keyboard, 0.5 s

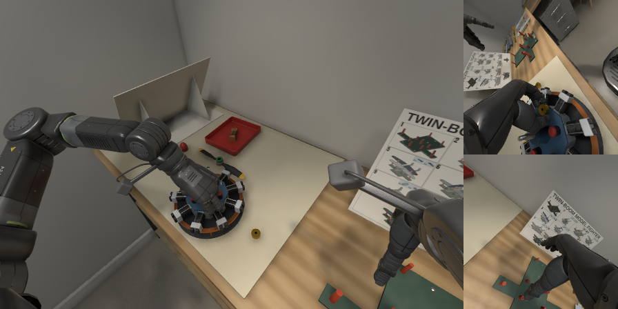R 216 324 136, 0 100 0, 67 0 74, 96, tips 15 -12 123, 21 106 124, 4 106 125, -13 107 122, -28 104 102. L -103 459 309, 7 97 22, -81 -7 58, 24, tips 16 -27 124, 24 -66 125, 6 -66 125, -10 -39 60, -21 -39 54. Base. Camera 1398, -5 68 73, 100 8 0

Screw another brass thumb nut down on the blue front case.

L> d1 f1 i1 q46 l4 x7 thumb -1 -5 0 index 0 4 0 middle 0 4 0 ring 0 -1 6 little -1 0 6
